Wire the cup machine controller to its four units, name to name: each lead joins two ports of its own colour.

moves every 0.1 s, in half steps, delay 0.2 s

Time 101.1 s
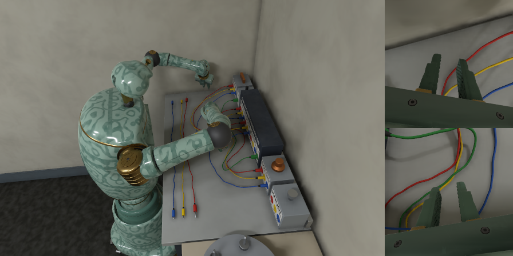C543 R526727453524593473415507448025e517649402 L512727595511590541593505464024e437661577

R435510422493550507500 L419510507496446496500
R444508432494538505500 L428508508497458497500
R456506448496522504500 L440506507499474499500
R475504471 L465504503
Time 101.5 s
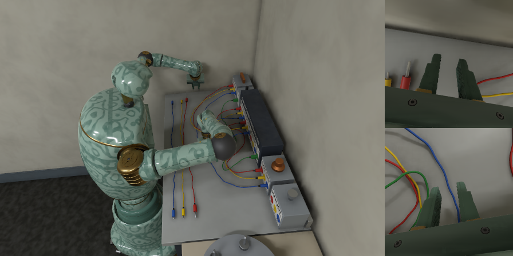C543 R512729436508592463402502483025e519652391 L495729597498592540600501503024e426663580

hold
R499500499 L500500500499500501500
hold
hold
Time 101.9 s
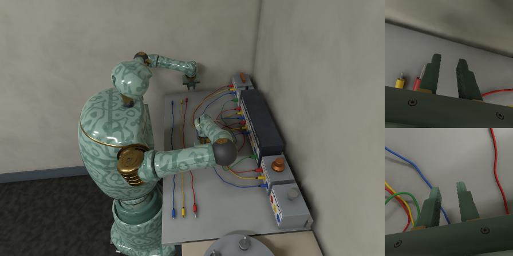C543 R508730431505592461401500489025e520653386 L489730598496592539599500511024e420664580

hold
L500498500
R499500501
hold
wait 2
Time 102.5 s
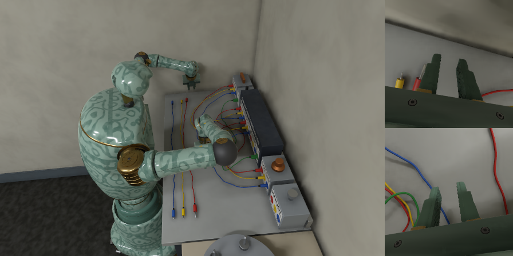C543 R508730431504592461401500489025e520653387 L489730598495592539599500511024e420664580

B498497499
B493489497
B486479495
B479470494
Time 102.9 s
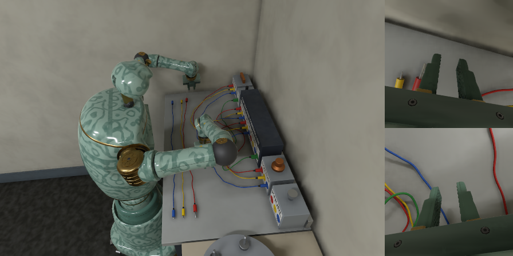C543 R508730430504592461401500489025e519653386 L489730597495592538599501511024e420664580

B474462492
B471458491
B471457490
B472459491
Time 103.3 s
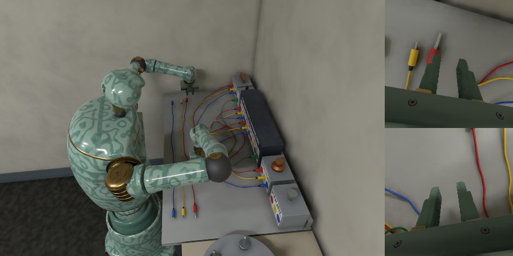C543 R501730412503592461400500491025e513653370 L486730580496592539600500509024e417664566

B475463492
B479470493
R500500503500502500500 B485479495
R500500503 B493490498
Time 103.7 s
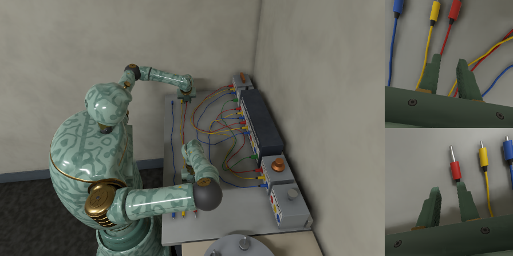C543 R492730388502592461400500494025e501653344 L481730556497592539600500506024e412664542

R500498503500500500500
hold
hold
hold
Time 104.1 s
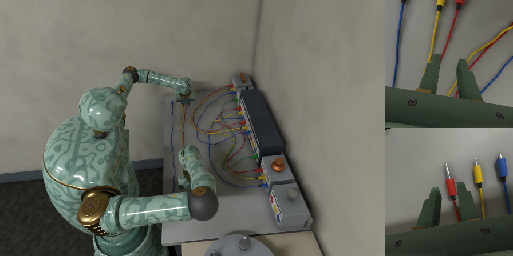C543 R490730385502592461400500495025e500653340 L481730553498592539600500505024e411664539

hold
hold
hold
hold
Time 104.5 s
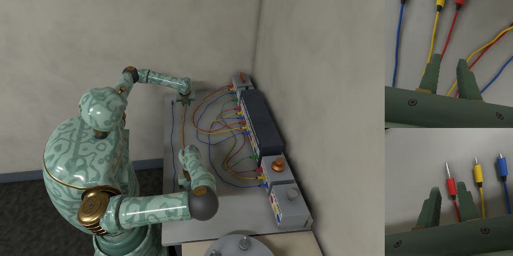C543 R490730385502592461400500495025e500653340 L481730553498592539600500505024e411664539

R499502499 L498502527
R500506500 L498508559
R500510500 L498512595
R500512500 L498514615501500499500
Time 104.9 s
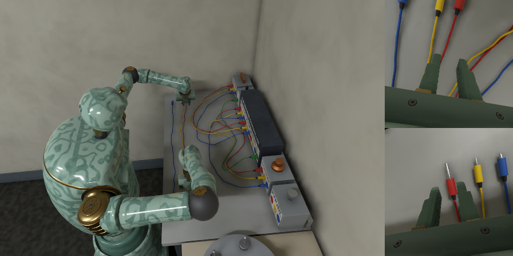C543 R490730385502592461400500495025e500653340 L481730557497592539600500505024e411664539

R500512500 L497512605
R499508499 L498508576
R499504499 L499502540
hold
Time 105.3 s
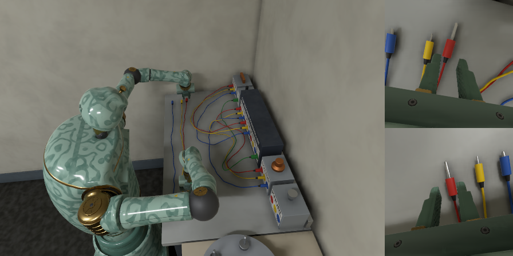C543 R491733385502592461400500495025e500655341 L480734579497592539600500506024e413665539

L499498501
hold
R499502499 L500504500
R497522497 L499522496500508500500
